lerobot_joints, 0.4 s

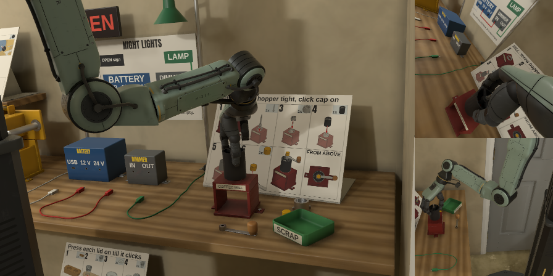R joints 25 3 97 35 -87 -69, 516 -67 154, 1 0 -100, 69 72 1, 50, tips 21 20 149, 31 89 150, 8 90 150, -14 51 67. Torso joints 830. Camera -367 -731 494, 74 63 -25, 63 -77 -8
{"j1.pos": 24.9, "j2.pos": 3.0, "j3.pos": 97.1, "j4.pos": 35.1, "j5.pos": -86.6, "j6.pos": -68.9, "grip.pos": 43, "thumb_x.pos": 20.5, "thumb_y.pos": 20.0, "thumb_z.pos": 148.7, "index_x.pos": 31.4, "index_y.pos": 88.6, "index_z.pos": 149.8, "middle_x.pos": 8.0, "middle_y.pos": 89.6, "middle_z.pos": 150.0, "ring_x.pos": -13.8, "ring_y.pos": 51.3, "ring_z.pos": 67.4, "t1.pos": 829.8}

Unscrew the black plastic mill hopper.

{"j1.pos": 23.4, "j2.pos": 14.7, "j3.pos": 82.1, "j4.pos": 36.8, "j5.pos": -105.8, "j6.pos": -99.5, "grip.pos": 30, "thumb_x.pos": 21.4, "thumb_y.pos": 49.9, "thumb_z.pos": 141.7, "index_x.pos": 29.4, "index_y.pos": 75.5, "index_z.pos": 146.8, "middle_x.pos": 8.0, "middle_y.pos": 75.5, "middle_z.pos": 146.0, "ring_x.pos": -13.7, "ring_y.pos": 50.8, "ring_z.pos": 67.6, "t1.pos": 829.8}
